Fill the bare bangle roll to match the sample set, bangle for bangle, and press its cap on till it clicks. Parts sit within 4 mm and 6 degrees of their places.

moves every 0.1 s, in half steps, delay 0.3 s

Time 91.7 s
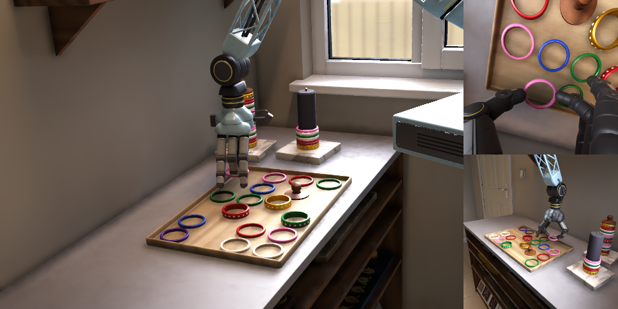C519 R493656659500600500482500402052t500461663i530595676m500537667r470602674e555495628

R555432559498534498500
R559436563498534498500
R561440566500534500500e544468500
R562444568500532500500e538472499
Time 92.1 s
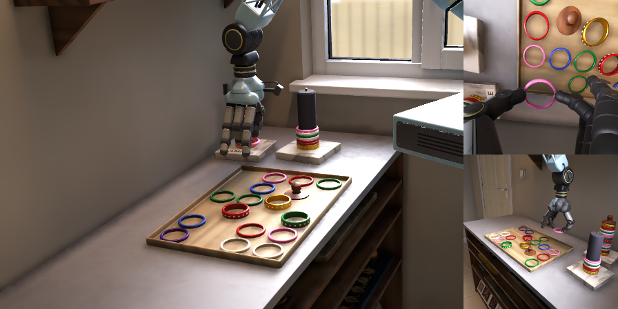C519 R503638670500600500457500410052t500461663i530595676m500537667r470602674e566484627

R564450568500532498500e538478505
R566454572500534498500e535482509
R568460572500534498500e531486511
R566462574500534498500e529488513
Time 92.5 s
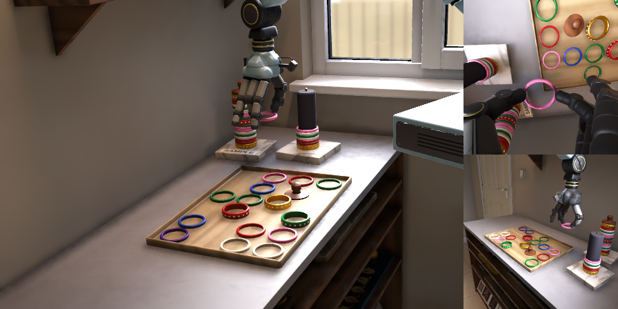C519 R516625684499600500436499423052t500461663i530595676m500537667r470602674e577476627

R568470574500532498500e525494516
R568476574500532500500e520496520
R562484568500530500500e514498521
R553490557500524500500e508502519
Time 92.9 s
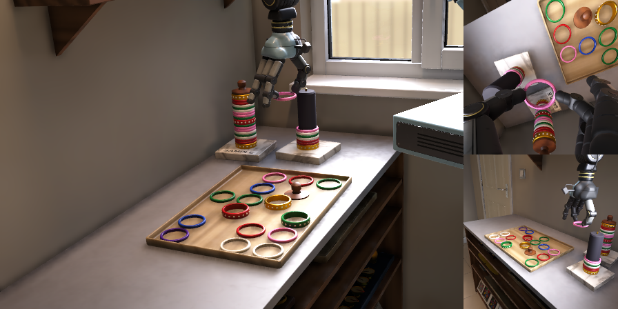C519 R531617701500600500418500442052t500461663i530595676m500537667r470602674e585473630

R539496542500518498500e505504514
R524500526500510498500
R513500513
R504500504502502500500
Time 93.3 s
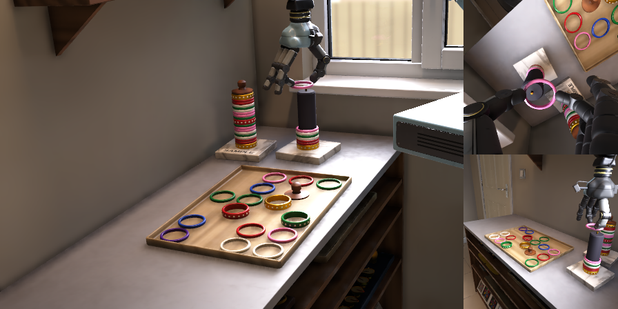C519 R544614714499600500408499460052t500461663i530595676m500537667r470602674e588472634

hold
hold
hold
hold
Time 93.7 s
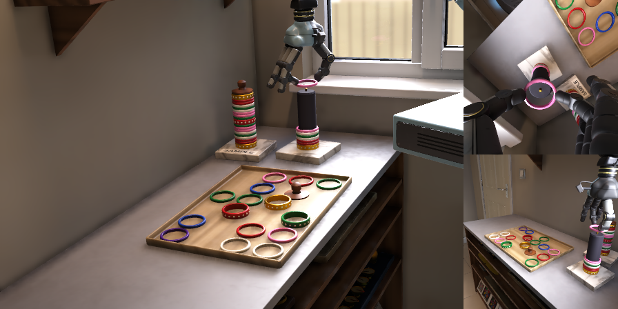C519 R546614717500600500407500464052t500461663i530595676m500537667r470602674e589473636

hold
R500516500
R500532500
R500538500502500500500
R500536498508500503500
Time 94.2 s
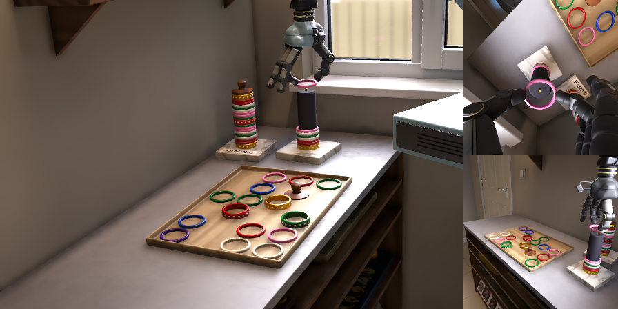C519 R546614717500600500407500464052t500461663i530595676m500537667r470602674e589473636

R500536496519500508500
R501538494529500513500
R503538494533500513500
R500538496533500513500
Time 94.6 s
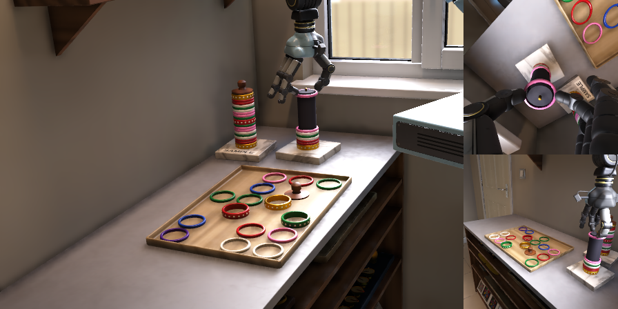C519 R546622717499600504407500464052t500461663i530595676m500537667r470602674e587475638

R500540496533498513500
R500542496533498513500
R500542498533500513500
R500542498533500513500
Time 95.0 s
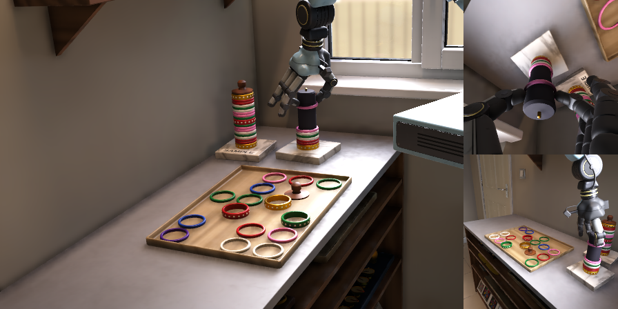C519 R546631716490596527407500464051t500461663i530595676m500536667r470602674e586473634

R500542498533500513500e470528521
R500542498529500513500e465536529
R500534500519500508500
R498526500t500506498m500491497r500505497
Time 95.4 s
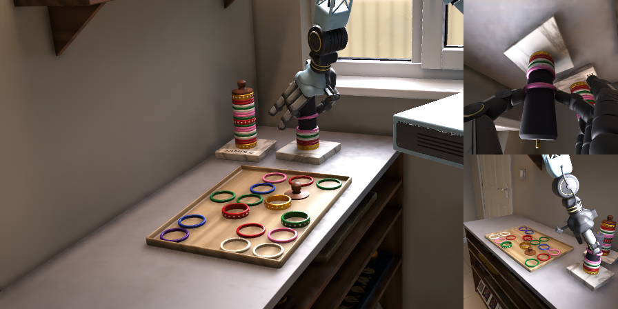C519 R546639716481585549407500464051t500461662i530595676m500536667r470602674e581476633

Rt500502499m500497499r500502499
R500506500t500500501m500500501r500501500
Rt500499502m500501502r500499501
Rt500499503m500502503
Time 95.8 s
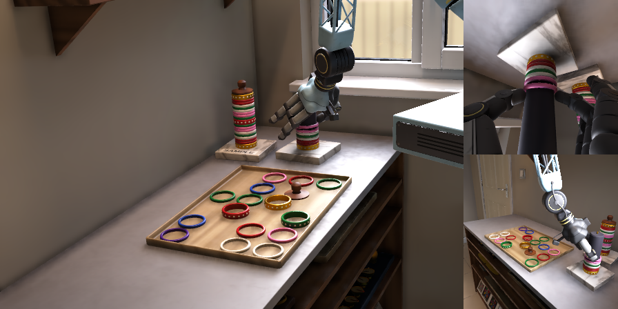C519 R546646716477578559407500464052t500461662i530595676m500536667r470604673e575483638

Rt500498503m500502503
Rt500498503i500505498m500502503r500504498
Rt500499502
Ri500505498
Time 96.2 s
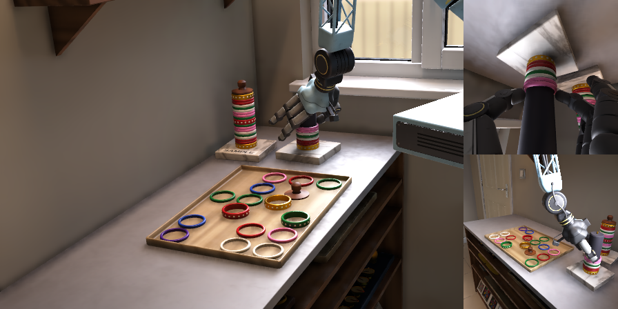C519 R546646716477578559407500464055t500460665i530595676m500538669r470601675e574483638

hold
Rt500501500
Rr500499501
Rr500499501
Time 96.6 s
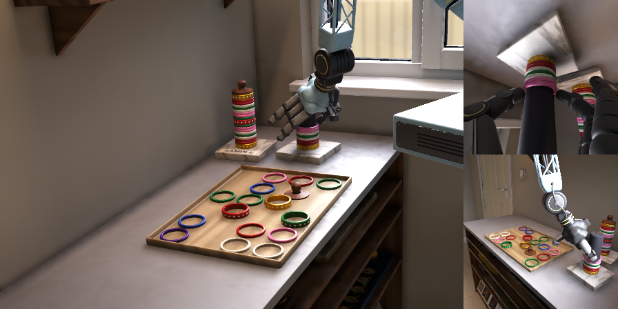C519 R546646716477578559407500464058t500458667i530600674m500539671r470606672e574483638

Rt500499500r500500501
R500500498r500501500
R499496484494498501500
R497494468488496503500t500498500i500524483m500501497r500517487
R488496449478496504500t500501500i500524484m500499500r500518486
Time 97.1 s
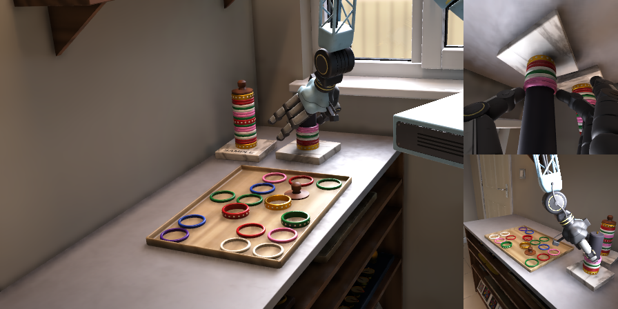C519 R546646716477578559407500464057t500459667i530601674m500540671r470605672e574483638

R475500436468494503500t500505499i500515489m500495499r500511491
R468504427462494499500t500505498i500497502r500498501
R460506424460494497500t500505498i500495504r500493505
R457508422463496491500t500503499i500499501m500497499
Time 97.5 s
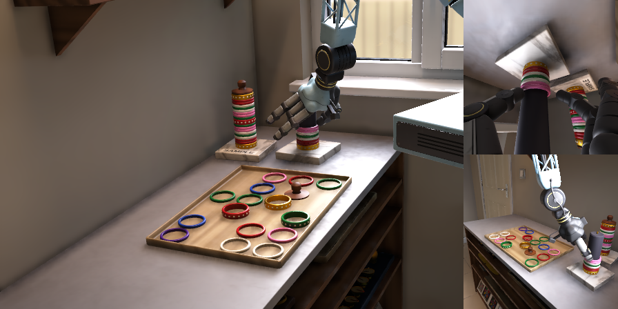C519 R545646709475582551408495462059t500457667i530618663m500539670r470617663e580479639

R456510424463498485500t500497500i500512490m500505500r500508494
R452512424466498479500t500499500i500510491m500501499r500508495
R452512428470498475500t500502500i500504497m500496498r500499501e448520473
R454512428476498474500t500498500i500505495m500503500r500503498e440526469
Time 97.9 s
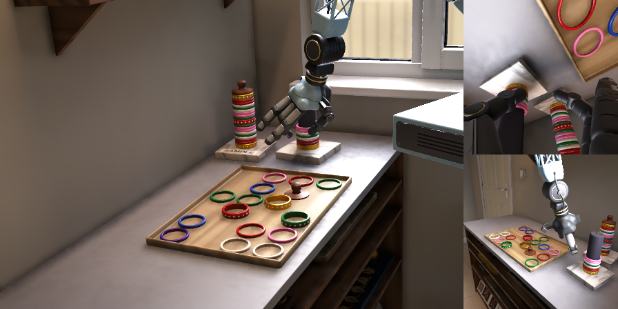C519 R537647692476594526408488462049t500462665i530613667m500535670r470615664e586476640

R452516426480500474500i500505496m500504498r500503497
R447518417487500485500i500505495m500505499r500504497
R446520409r500505496
R446520407r500505496
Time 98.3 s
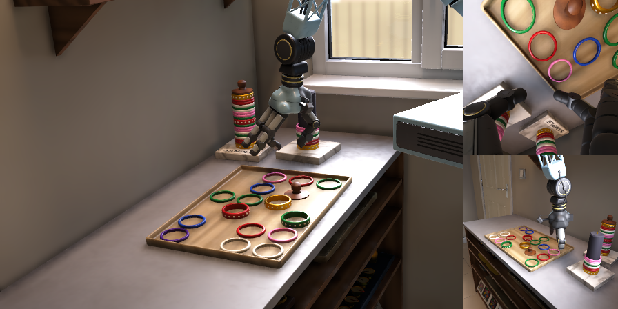C519 R526650673495600504407497462051t500461665i530621660m500536669r470618663e572482632

R444522407t500499500
R442524409r500502498
R446524411500498500500
R453522420e463522447
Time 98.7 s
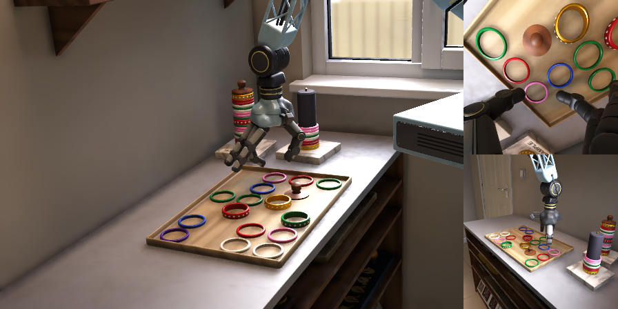C519 R515655654500600500407500462056t500459666i530624657m500539667r470623658e562485621

R458520434e470520453
R472516453
R483510470
R491504485
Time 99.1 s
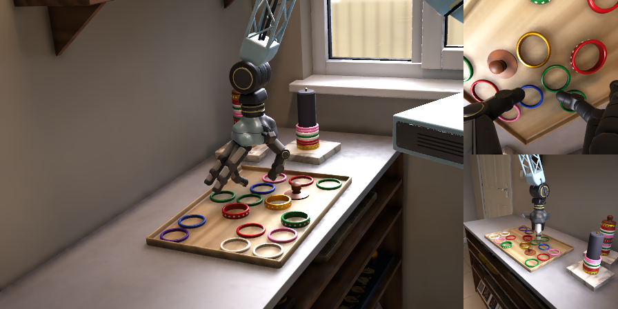C519 R504660637500600500408500462057t500459665i530625657m500539667r470624657e556489612

hold
hold
hold
hold
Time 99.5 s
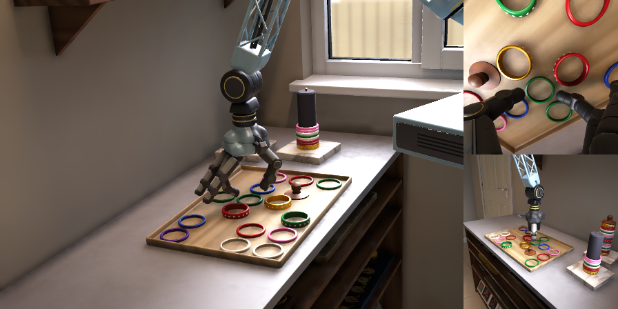C519 R499662629500600500408500462057t500459665i530625657m500539667r470624657e552492607

hold
hold
R500508504
R499516508
R499520508500500502500
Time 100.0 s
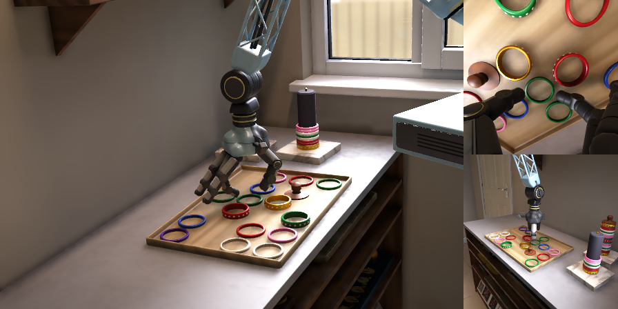C519 R500662630500600500408500462057t500459665i530625657m500539667r470624657e552492608

R500520502
R500518500498500502500
R500516500
R502510502
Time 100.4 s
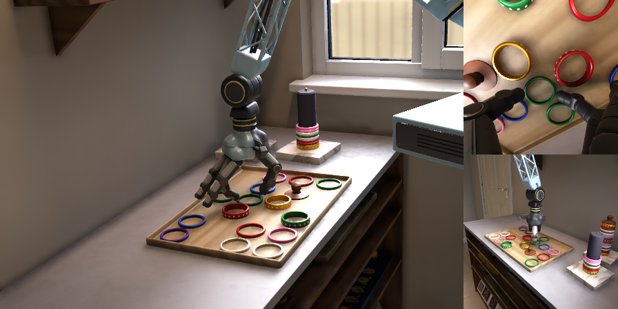C519 R499666631499600500408499462057t500459665i530625657m500539667r470624657e551493609

hold
hold
Rt500501500m500498500
Rt500504499i500497503m500493499r500496503
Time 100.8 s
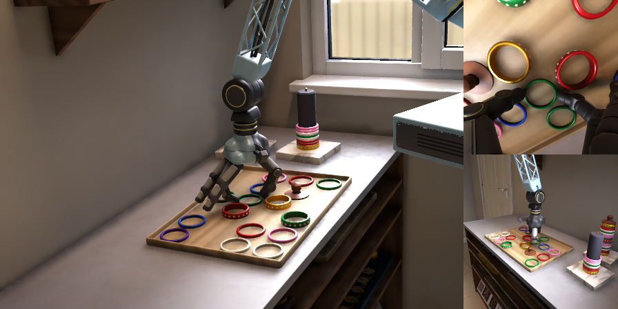C519 R499668631499600499408498462057t500459665i530625657m500539667r470624657e550495611

Ri500495504r500494505
Ri500494505r500493506
R502502500i500493506m500494499r500493505
R502500500r500494505
Ri500494504r500495503
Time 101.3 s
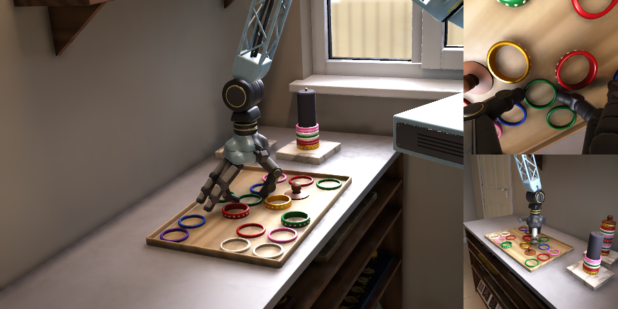C519 R499668631499600499408498462056t500459665i530621660m500538667r470620660e550495612

R500500500
R500498500t500503499i500496503m500495498r500497502
R500490498502500498500t500504499i500497503m500494498r500497502
R502482498t500504499i500495503m500494498r500496503
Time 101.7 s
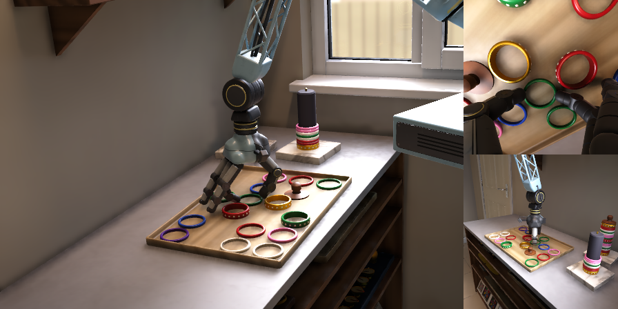C519 R499668631499600499408498462052t500461664i530614665m500537666r470613666e550495612

R500478500t500505498i500495503m500493498r500495503
R502478502t500506498i500496502m500492497r500494504
R500486500i500495503m500491497r500494504
Rt500507497i500493504m500490496r500494503
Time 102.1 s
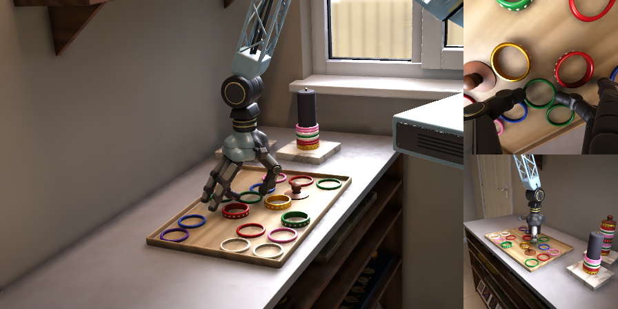C519 R499665630499600500408500462051t500461664i530609669m500536666r470610668e551494610

Rt500508497i500492504m500489496r500495503
Ri500493504m500488496r500495502
R502496502i500494503r500495503
R503476506
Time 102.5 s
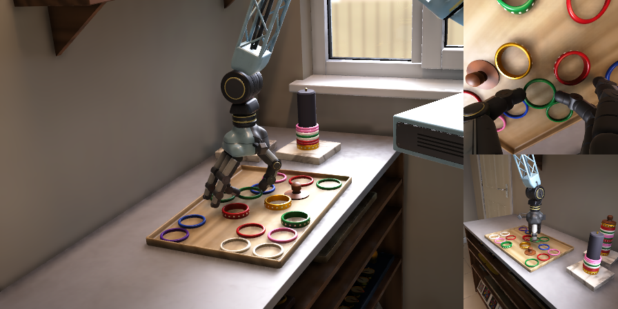C519 R499663631500600500408500462051t500461664i530603672m500536666r470602673e552492609

R507454513i500497501r500496502
R517432530
R528418551500498498500
R536418567e559452517
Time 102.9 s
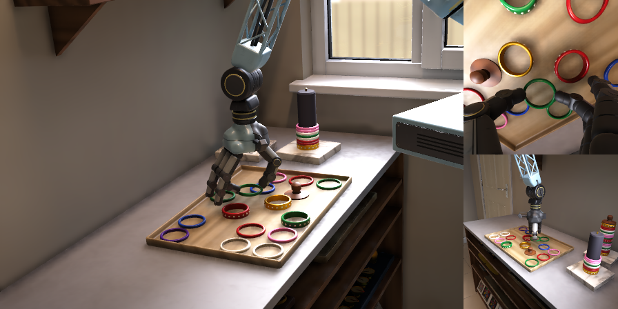C519 R500660632499600500408500462051t500461664i530597675m500536666r470598675e553491609

R540428574e556458521
R541436578e554464527
R545440582500498500500e554470529
R547444586e550474528
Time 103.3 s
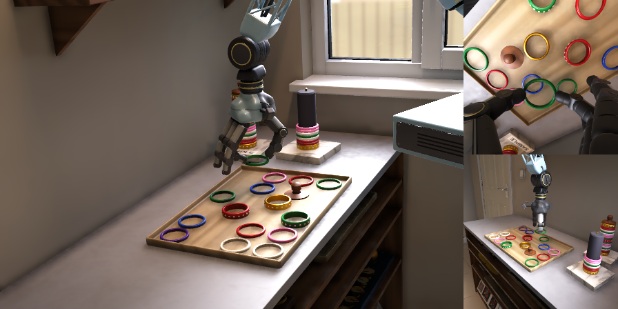C519 R506643643500600500408500461051t500461664i530595676m500536666r470595676e565480611

R547450586e544480528
R546454588500498498500e540484530
R548456591e538488529
R550460593e534490529
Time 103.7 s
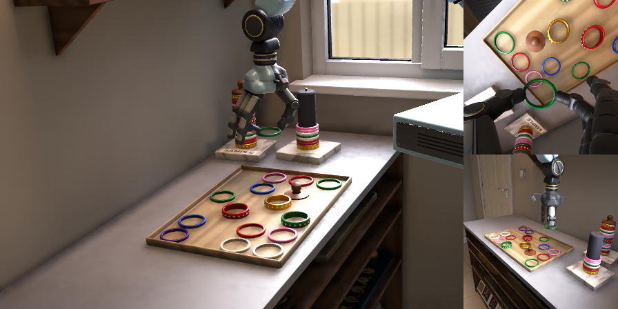C519 R517629664499600500408499460051t500461664i530595676m500536666r470595676e580472619

R550464593e529494531
R550468593e525498532
R550474593500498500500e523500534
R550478595
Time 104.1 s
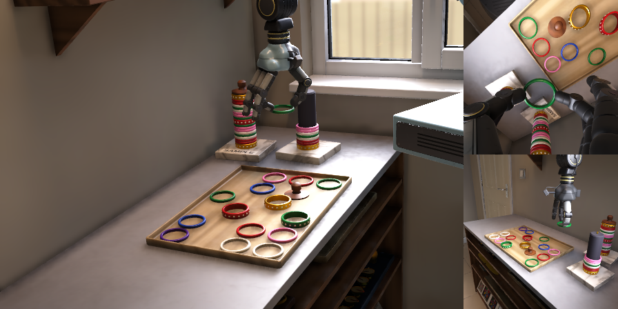C519 R527621681500600500409500459051t500461664i530595676m500536666r470595676e586470624

R550482593
R545488584
R538492572500498498500
R528496551
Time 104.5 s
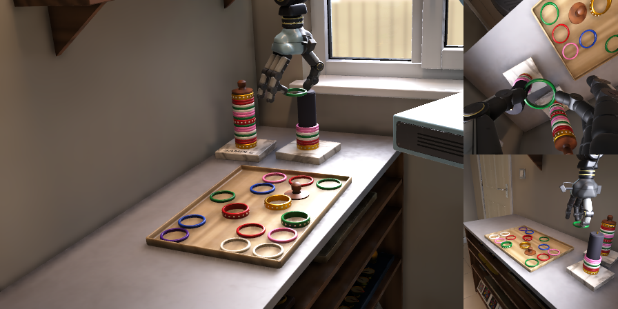C519 R538615702499600500409499458051t500461664i530595676m500536666r470595676e592469632

R517500534
R509502515
R504500504502500500500
hold
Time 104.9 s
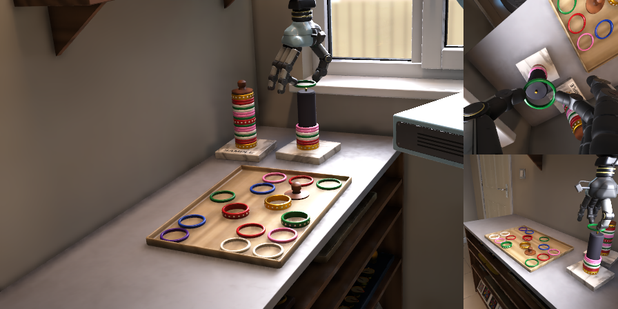C519 R545614716500600499410500457051t500461664i530595676m500536666r470595676e594472639

hold
hold
hold
hold
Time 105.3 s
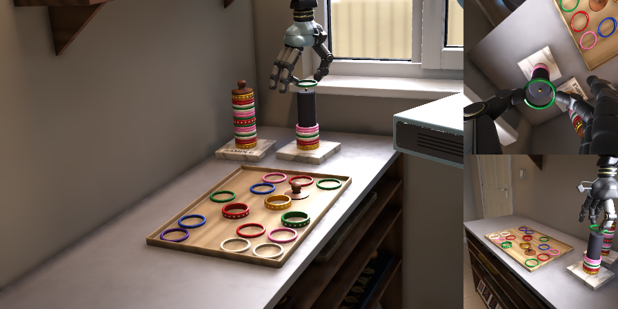C519 R546614717500600500410500457051t500461664i530595676m500536666r470595676e595472640

R498516500
R498532500
R498536500504500502500
R500536498508500505500
R502544496513500507500
R500556496519500510500
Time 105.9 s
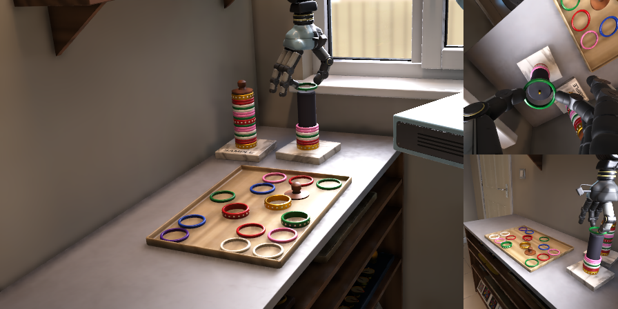C519 R546617717500600500410500457051t500461664i530595676m500536666r470595676e593473642

R500562496521500510500
R500562496521500510500
R498560496523500510500
R498558496521500510500
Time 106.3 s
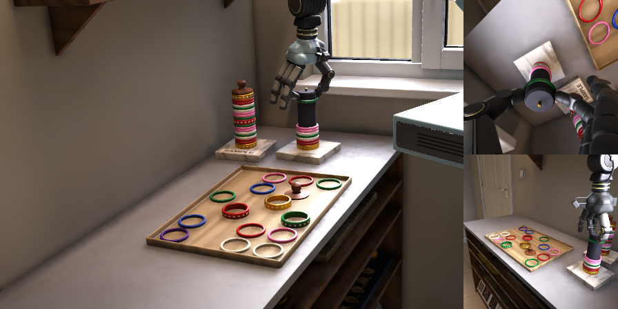C519 R546629717495599511410500457051t500461664i530595676m500535666r470595676e591475642

R498544498513498507500
R500530500t500507497i500499500m500491497
R498516500t500502499i500499500m500497499
Rt500500501i500501500m500500501
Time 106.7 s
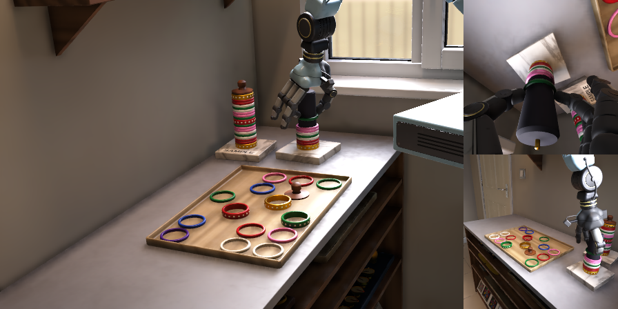C519 R546640716489596524409500458051t500461664i530595676m500535666r470595676e587477643

Rt500499502i500501500m500501502
Rt500499503m500502503
Rt500499503m500502503
Rt500499503
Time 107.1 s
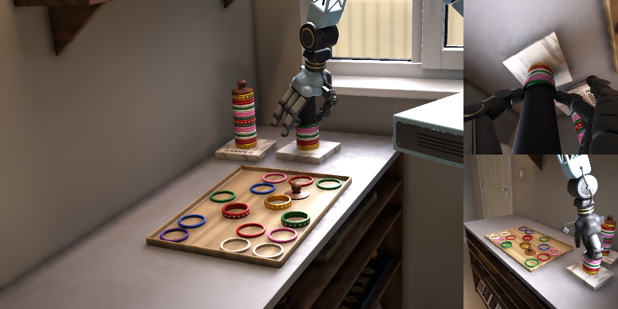C519 R546644716488596526410500457052t500460663i530595676m500535666r470595676e586479646

Rm500501502
hold
hold
Rt500501500
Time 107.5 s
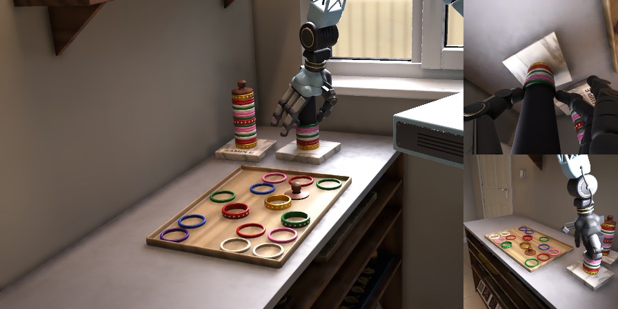C519 R546644716487596526410500457056t500458667i530596676m500538669r470595676e586479645

Rt500501499
Rt500501499
R500502498t500501499
R504500482494500497500
R503498462488500495500t500499502m500501502e497494486
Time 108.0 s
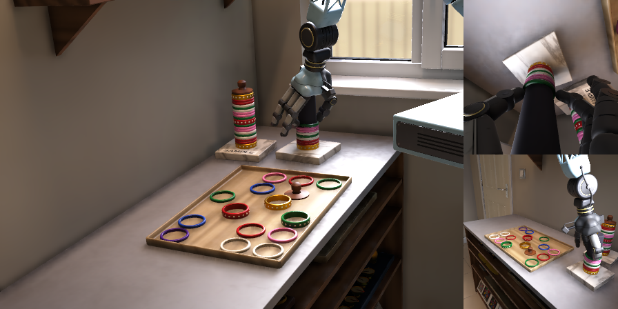C519 R546644716488596527410500457056t500458668i530596676m500538670r470595676e586479645

R493500439479498490500t500496508i500509495m500506508r500510495
R483502424471496485500t500493509i500517491m500508508r500517491
R471506419471496485500t500493507i500517490m500506505r500520488
R463508414473496488500i500516490m500503501r500516489
